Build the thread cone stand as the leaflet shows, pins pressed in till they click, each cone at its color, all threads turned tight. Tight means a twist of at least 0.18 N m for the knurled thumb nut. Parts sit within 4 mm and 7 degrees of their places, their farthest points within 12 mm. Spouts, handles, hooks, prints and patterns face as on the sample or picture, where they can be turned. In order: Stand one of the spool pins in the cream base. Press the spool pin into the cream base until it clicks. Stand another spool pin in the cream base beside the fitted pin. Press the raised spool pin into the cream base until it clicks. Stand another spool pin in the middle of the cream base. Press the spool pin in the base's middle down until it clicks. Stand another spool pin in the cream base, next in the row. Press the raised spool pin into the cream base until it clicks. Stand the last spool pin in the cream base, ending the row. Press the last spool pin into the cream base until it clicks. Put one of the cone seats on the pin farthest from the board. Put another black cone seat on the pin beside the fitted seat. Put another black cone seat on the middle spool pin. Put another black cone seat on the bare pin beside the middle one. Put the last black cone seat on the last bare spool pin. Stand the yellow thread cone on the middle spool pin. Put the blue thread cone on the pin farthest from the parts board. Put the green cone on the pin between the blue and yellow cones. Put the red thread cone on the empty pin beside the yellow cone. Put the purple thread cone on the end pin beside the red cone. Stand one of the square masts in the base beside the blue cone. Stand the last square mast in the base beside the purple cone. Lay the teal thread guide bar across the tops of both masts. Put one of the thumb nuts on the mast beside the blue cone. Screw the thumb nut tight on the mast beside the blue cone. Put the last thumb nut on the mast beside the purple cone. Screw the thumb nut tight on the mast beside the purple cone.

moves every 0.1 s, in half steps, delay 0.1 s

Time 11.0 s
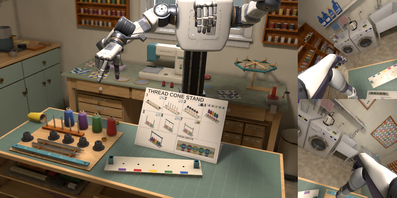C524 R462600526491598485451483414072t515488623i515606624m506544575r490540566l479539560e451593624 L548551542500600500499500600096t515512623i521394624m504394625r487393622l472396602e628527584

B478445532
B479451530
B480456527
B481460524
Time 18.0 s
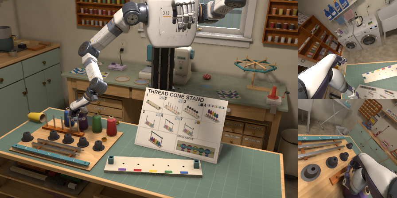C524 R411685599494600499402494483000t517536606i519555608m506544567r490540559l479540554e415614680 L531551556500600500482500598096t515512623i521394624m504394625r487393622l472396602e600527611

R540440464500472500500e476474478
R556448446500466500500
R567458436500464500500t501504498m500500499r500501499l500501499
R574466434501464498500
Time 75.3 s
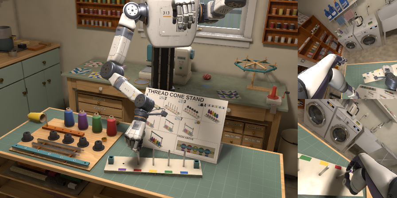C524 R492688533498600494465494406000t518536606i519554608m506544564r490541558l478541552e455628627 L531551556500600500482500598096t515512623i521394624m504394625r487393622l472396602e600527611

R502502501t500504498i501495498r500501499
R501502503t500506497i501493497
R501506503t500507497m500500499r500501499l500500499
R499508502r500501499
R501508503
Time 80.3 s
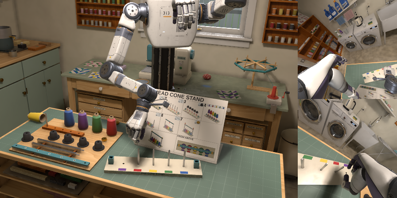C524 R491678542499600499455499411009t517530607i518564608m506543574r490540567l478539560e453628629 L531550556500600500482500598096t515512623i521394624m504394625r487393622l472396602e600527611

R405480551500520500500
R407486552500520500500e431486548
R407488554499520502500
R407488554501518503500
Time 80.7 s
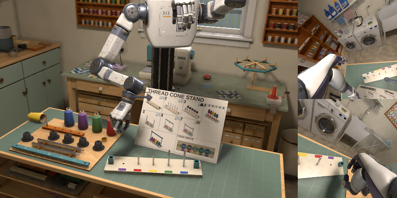C524 R471674553499600499442498419009t517530607i518564608m506543574r490540567l478539560e438627641 L531551556500600500482500598096t515512623i521394624m504394625r487393622l472396602e600527611

R407492554502518501500
R406494553500518500500
R406496553499518502500
R406498553501518503500e442460553
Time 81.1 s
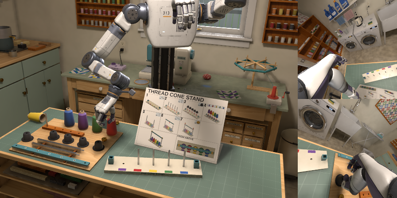C524 R451672565498600498431498427009t517530607i518564608m506543574r490540567l478539560e425622653 L531551556500600500482500598096t515512623i521394624m504394625r487393622l472396602e600527611

R407500554502518501500
R407498554500518500500
R406500553499518502500
R407502552499518502500
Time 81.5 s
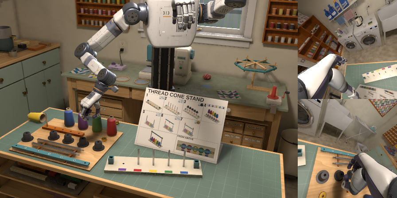C524 R431671577498600499422497437009t517530607i518564608m506543574r490540567l478539560e413613665 L531551556500600500482500598096t515512623i521394624m504394625r487393622l472396602e600527611

R405504555499518502500e465452551
R407504554502518501500
R407506552502518501500
R407506552499518502500
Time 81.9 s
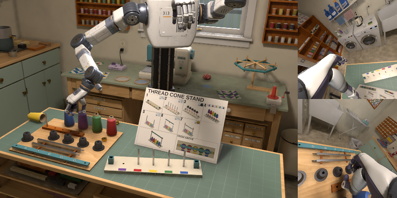C524 R410672589497600499415497448009t517530607i518564608m506543574r490540567l478539560e406603677 L531551556500600500482500598096t515512623i521394624m504394625r487393622l472396602e600527611

R409508553499518502500e493472548
R407510554499518502500e497476546
R406512553499518502500e500482540
R405514555501520503500e503488535
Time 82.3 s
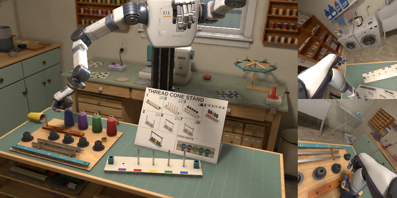C524 R390674600496600498408496460009t517530607i518564608m506543574r490540567l478539560e404597687 L531551556500600500482500598096t515512623i521394624m504394625r487393622l472396602e600527611

R409516553501520503500e505494529
R412520550499520502500e506498523
R428520541499518502500e506504513
R443520532499516502500e505508503
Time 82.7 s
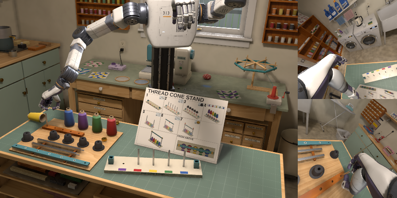C524 R371678612495600499404495474009t517530607i518564608m506543574r490540567l478539560e405595694 L531551556500600500482500598096t515512623i521394624m504394625r487393622l472396602e600527611

R461524523499514502500
R478522512499510502500
R490514505502506501500
hold
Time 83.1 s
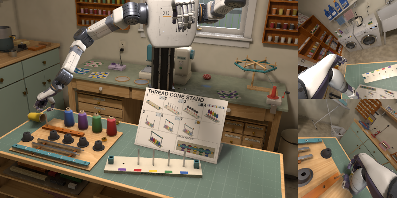C524 R364682616494600499402494483009t517530607i518564608m506543574r490540567l478539560e406598694 L531551556500600500482500598096t515512623i521394624m504394625r487393622l472396602e600527611

hold
hold
hold
R500514500
R500528500t500505500i500495501
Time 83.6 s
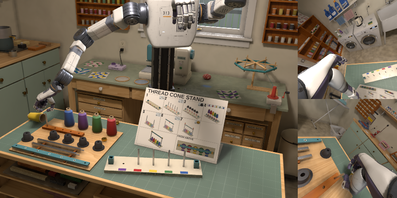C524 R363682616494600499402494483009t517530607i518564608m506543574r490540567l478539560e406598694 L531551556500600500482500598096t515512623i521394624m504394625r487393622l472396602e600527611

R500534500
R500528500i500495500
R500518500i501494500
Rt500501500i501494500
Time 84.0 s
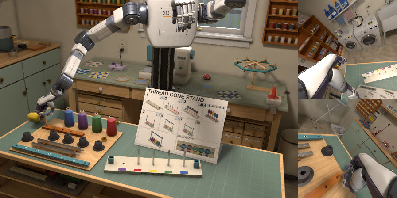C524 R363689616494600500402494483001t517535607i518559608m506543574r490540567l478539560e408602692 L531551556500600500482500598096t515512623i521394624m504394625r487393622l472396602e600527611

Rt500502500i501494500
Rt500498499i500499499
Rt500501498i500498498m500500499r500500498l501500499
Rt501502498i501497498m500500497r501500497l501500497
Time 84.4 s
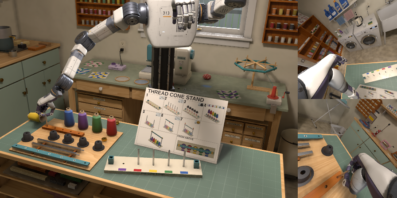C524 R363689616494600499402494483000t517534607i519555608m506543574r490540567l478539560e408602692 L531551556500600500482500598096t515512623i521394624m504394625r487393622l472396602e600527611

Rt501504498
Ri500497499m500500497r500500497l501500497
Rt500504499i500496498m500500497r500500497
Rm500500497r500500497l500500498
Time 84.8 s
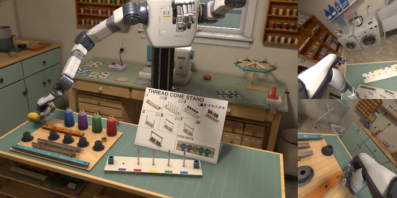C524 R363689616494600499402494483000t518535606i519554608m507544570r490540563l479539556e408602692 L531551556500600500482500598096t515512623i521394624m504394625r487393622l472396602e600527611

Rt500503499i500497499
Rt500501500i500499500m500500501r500500501l500500501
Rt500499500i500501500m500500502
Rt501496501i500503500
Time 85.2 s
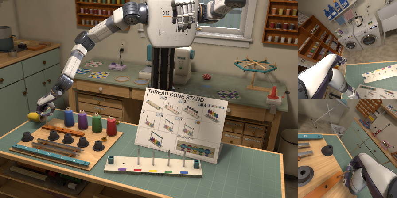C524 R363689616494600499402494483000t517535606i519554609m507544569r491540562l479539555e408602692 L531551556500600500482500598096t515512623i521394624m504394625r487393622l472396602e600527611

Rt500495500i499505499
Rt500496500
Rt500501500i499505500m500500502r500500502l500500502
Rt500502500
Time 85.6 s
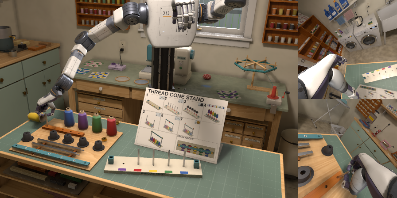C524 R363689616494600499402494483006t518530606i518559608m507544570r491540563l479539556e408602692 L531551556500600500482500598096t515512623i521394624m504394625r487393622l472396602e600527611

Rm500500502
Rm500500502r500500502l500500502
hold
R501500498
R502500497t500505500i501495500m500500501
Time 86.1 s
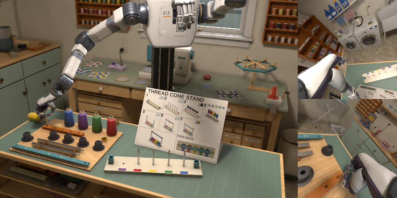C524 R363689616494600499402494483006t518532607i518562608m507543573r491540566l479539559e408602692 L531551556500600500482500598096t515512623i521394624m504394625r487393622l472396602e600527611

hold
Ri501494500
Ri501494500
Rt500498499i500499499
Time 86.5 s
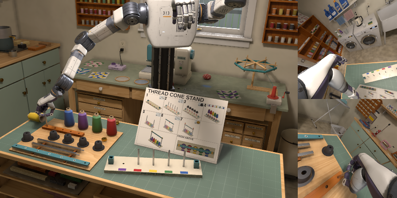C524 R364689616494600499402494483000t518536607i519556609m507543574r491540566l479539559e408602691 L531551556500600500482500598096t515512623i521394624m504394625r487393622l472396602e600527611

Rt500501498i500498497m500500498r499501498l500500499
Ri500498497m500500497r500500497l501500497
Rt500504498i500497498m500500497r500500497
Rm500500497r500500497l501501497
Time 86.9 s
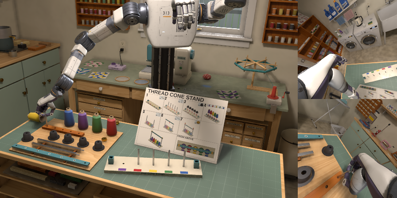C524 R364689616494600499402494483000t518535606i519555607m507544572r490540564l479539557e408602691 L531551556500600500482500598096t515512623i521394624m504394625r487393622l472396602e600527611

Ri500497499m500500497r500500497
Rm500500497r500500497l500500498
Rt501503499m500500497r500500497l500500498
Rm500500497r500501498l500501498
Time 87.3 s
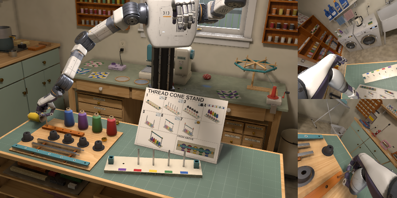C524 R364689616494600499402494483000t517536605i519555607m507544568r490540560l479540555e408602691 L531551556500600500482500598096t515512623i521394624m504394625r487393622l472396602e600527611

hold
Rm500501498r499501499l500501499
hold
hold
R500480500i501496499r500502499e492484505
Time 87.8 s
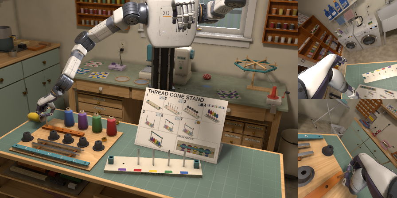C524 R364689616494600499402494483000t518536606i519555607m507545565r490541558l478541553e408602691 L531551556500600500482500598096t515512623i521394624m504394625r487393622l472396602e600527611

R503462499e486474510
R512454496498496499500e487472516
R527456491498490499500e491474518
R557460482500484500500e494480513
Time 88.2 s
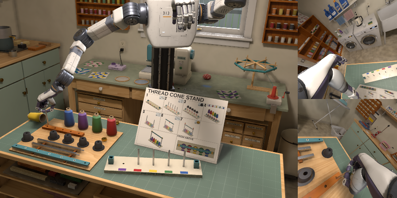C524 R365682615494600499402494481000t518536606i519554608m507545565r490543557l478541552e406598694 L531551556500600500482500598096t515512623i521394624m504394625r487393622l472396602e600527611

R582468472500482500500e499492509
R597474465500482500500e499500497
R603478462500480500500e499506487
R601482458500480500500e500512478
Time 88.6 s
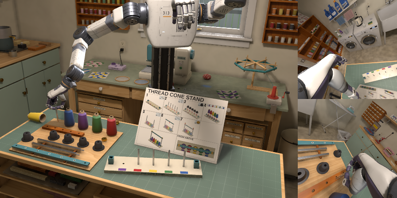C524 R383675609494600498405494468000t518536606i519554608m507545565r490543557l478541552e406596695 L531551556500600500482500598096t515512623i521394624m504394625r487393622l472396602e600527611

R600486455500482500500e500516467
R601490451500482500500e501520455
R600492448501482498500e502526449
R598492444501482498500e507534445
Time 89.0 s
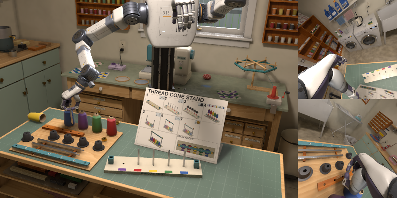C524 R405672599494600497411493455000t518536606i519554608m507545565r490543557l478541552e406599689 L531551556500600500482500598096t515512623i521394624m504394625r487393622l472396602e600526611

R596492441501482498500e515538440
R592494438500482500500e523544439
R594496437498482499500e531548437
R590500435499482497500e539550437
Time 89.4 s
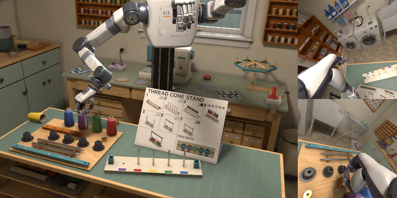C524 R425671586494600497418493444000t518536606i519554608m507545565r490543557l478541552e409608676 L531551556500600500482500598096t515512623i521394624m504394625r487393622l472396602e600526611

R588500431501482498500e544548433
R585502428500482500500e549544432
R581504426500482500500e554540432
R581508424498482499500e556536432
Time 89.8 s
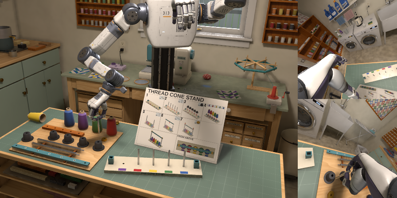C524 R444671570495600496426494433000t518536606i519554608m507545565r490543557l478541552e418618661 L531551556500600500482500598096t515512623i521394624m504394625r487393622l472396602e600527611

R580510421498482499500
R577512419498482499500
R572516418500482500500
R569522416500480500500
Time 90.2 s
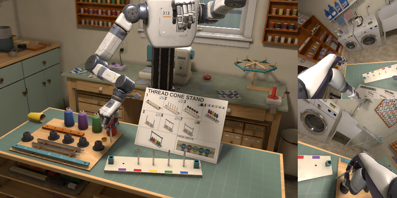C524 R461673553496600496435494424000t518536606i519554608m507545565r490543557l478541552e431625646 L531551556500600500482500598096t515512623i521394624m504394625r487393622l472396602e600527611

R563528422498480499500
R550534434498484499500
R534538451498486499500
R519536471498490499500e520496480
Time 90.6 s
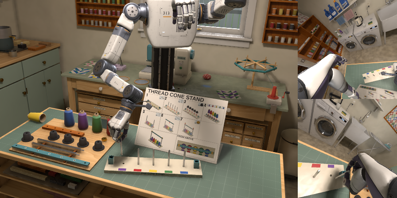C524 R473680537496600495446494416000t518536606i519554608m507545565r490543557l478541552e444627633 L531551556500600500482500598096t515512623i521394624m504394625r487393622l472396602e600527611

R508530488500494500500
R499516497
R499506502
R499502502498500499500
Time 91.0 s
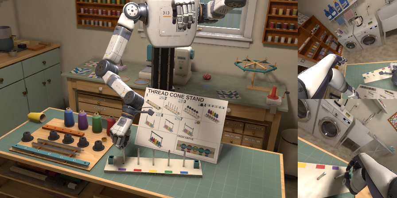C524 R475685534497600495450494414000t518536606i519554608m507545565r490543557l478541552e448626630 L531551556500600500482500598096t515512623i521394624m504394625r487393622l472396602e600527611

hold
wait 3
R500502500
R498504499
R499506497
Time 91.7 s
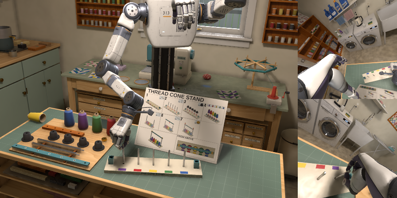C524 R475685534497600495449494414000t518536606i519554608m507545565r490543557l478541552e447627630 L531551556500600500482500598096t515512623i521394624m504394625r487393622l472396602e600527611

R499506497
R501506498
R500506500
R500508500
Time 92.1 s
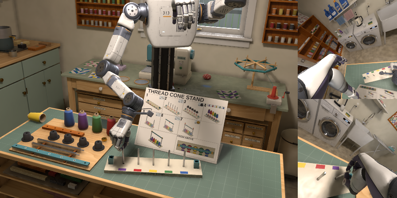C524 R475687534497600495449494414000t518536606i519554608m507545565r490543557l478541552e448627630 L531551556500600500482500598096t515512623i521394624m504394625r487393622l472396602e600527611

R500510500
hold
hold
hold
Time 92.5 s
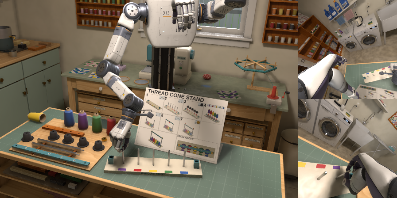C524 R475688534497600495449494414000t518536606i519554608m507545565r490543557l478541552e449627630 L531551556500600500482500598096t515512623i521394624m504394625r487393622l472396602e600527611

R501502503t501506498i501494496
R503504507i501493496m500500499r500500499l500501499
R501506506t501507498
R501508503m500500499
Rt501507497r500501499l500500499
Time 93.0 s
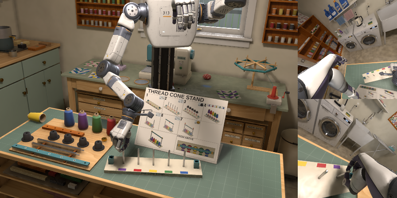C524 R475688534497600494449494414000t518536606i519554608m507545564r490543557l478542552e449627631 L531551556500600500482500598096t515512623i521394624m504394625r487393622l472396602e600527611

R500508500t501505498i501495497
R500506500t500502499i500498499r500499500
R501500498t500499500i500501500r500499501l500500501
Rt500497500i500503500
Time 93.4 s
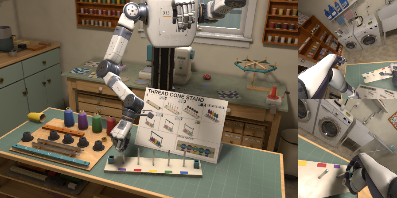C524 R475689534497600494449494414000t518536606i519555608m507545563r490542556l478542551e449627631 L531551556500600500482500598096t515512623i521394624m504394625r487393622l472396602e600527611

Rt500495500i500505500
R498498499t499491500i498511500m500499505r500498503l501499503
R500496500t499495501i498508500m500500506r500497504l500499503
R503488499503500499500t500498500m499500506r500499506l501498505
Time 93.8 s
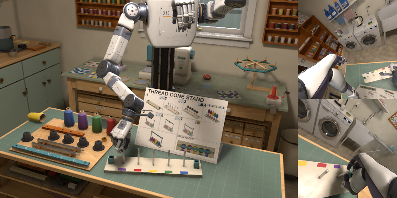C524 R475689534497600495449494414010t518528606i518563608m507544566r490541559l478541553e449627631 L531551556500600500482500598096t515512623i521394624m504394625r487393622l472396602e600527611

R507482500504500498500t500501500i500501500m499500506r500500504l500499503
R522484500504500498500r500501503
R537494502507500497500m500500502r500500502l500500502
R541500503m500500501r500500502
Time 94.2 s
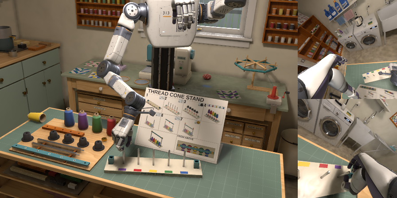C524 R478686535499600497449497414011t517528606i518566608m506544573r490540564l478540557e449627630 L531551556500600500482500598096t515512623i521394624m504394625r487393622l472396602e600527611

R534500503504500498500m500500501r500500502
R521500501l501500501
Rl501499501
hold
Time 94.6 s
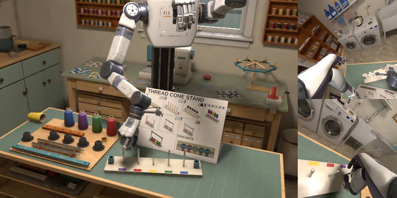C524 R485686535500600500449500414011t517528606i518566608m506544574r490540566l478540559e454628628 L531551556500600500482500598096t515512623i521394624m504394625r487393622l472396602e600527611

R497500501
hold
hold
R500506500
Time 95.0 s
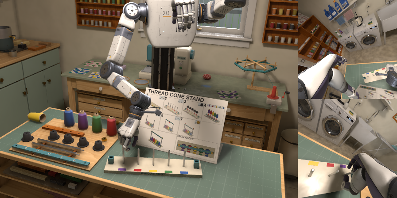C524 R484686535500600500449500414011t517528606i518566608m506544574r490540566l479539560e454628628 L531551556500600500482500598096t515512623i521394624m504394625r487393622l472396602e600527611

R502514501t500503499i500497499m500500499r500500499l500500499
R502516501t500501500i500499500m500500501r499500500l500501500
R502514501t500502499i500498499m501500500r500500499
R499514502t500499500i500500501m500500501r500500501l500500501
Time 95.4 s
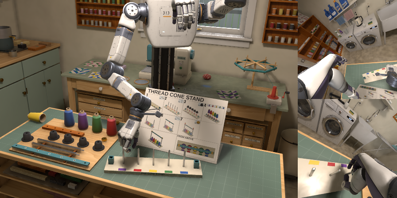C524 R485688535500600500449500414009t517530606i518565607m506543574r490540566l479539559e455628628 L531551556500600500482500598096t515512623i521394624m504394625r487393622l472396602e600527611

R499514502t500501500i500498500m500500499r500500499l500500499
R500516504t500500501i500500501m499500500r500500501l500499500
R500520504
R498524503m500500501
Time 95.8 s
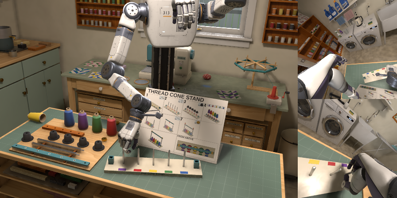C524 R485690535499600499449499414008t517530606i518564608m506543574r490540565l478539559e455628628 L531550556500600500482500598096t515512623i521394624m504394625r487393622l472396602e600526611

R498528503
R499526502
R501530506
R500530507
